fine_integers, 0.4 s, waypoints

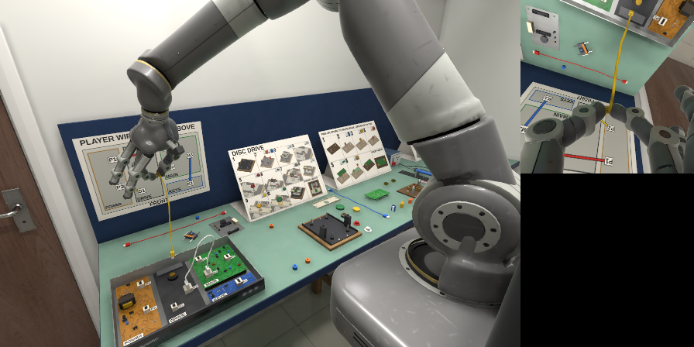R 655 341 1131, 42 10 -90, -33 94 -5, 3, tips 0 -14 174, 30 95 176, 0 13 177, -30 100 174. Base. Camera -79 402 1380, 82 -44 -37, -49 -87 -5
65490,34122,113119,-4689,26510,302,341,0,-1409,17435,3035,9521,17553,0,1262,17714,-3034,10038,17439,0,0,0

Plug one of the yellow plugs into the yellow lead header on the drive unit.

67403,39262,112354,-10877,25055,1495,0,0,330,16573,3034,9528,17546,0,-1729,16118,-3034,10006,17456,-1,0,0
